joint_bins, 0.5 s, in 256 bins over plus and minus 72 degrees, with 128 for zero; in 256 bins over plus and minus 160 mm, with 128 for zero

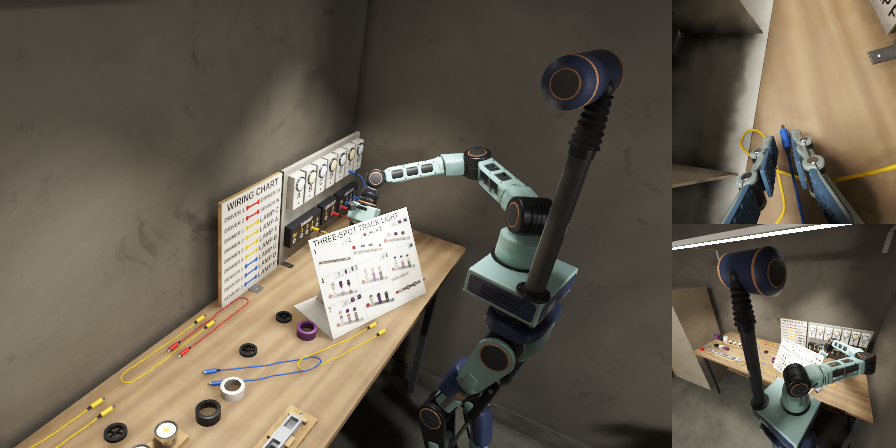R joints 42 88 75 90 -63 62 -66, 544 128 64, -10 43 -90, 97 23 0, 20. Torso joints 425. Base. Camera -395 1399 1036, 55 -69 -48, -74 -67 10

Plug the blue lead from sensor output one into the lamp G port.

123 129 122 128 120 124 135 36 128 128 128 128
